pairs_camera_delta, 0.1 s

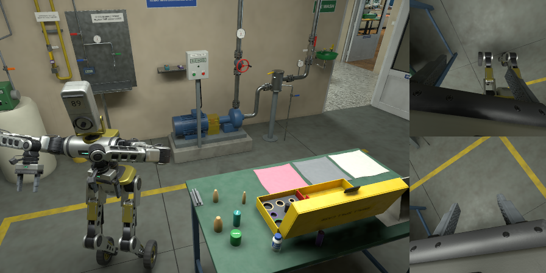R -848 253 1258, -3 99 -11, -100 -3 8, 70. L -436 248 1173, 2 87 49, -95 -14 28, 110. Base. Camera 1037, -2 -87 -49

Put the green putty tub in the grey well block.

R: position x=+1 y=+0 z=+0 rotation rx=-0.1 ry=+0.0 rz=+0.0 | L: position x=+1 y=+0 z=+0 | base forward=+40 left=+3 turn_left=+6.2
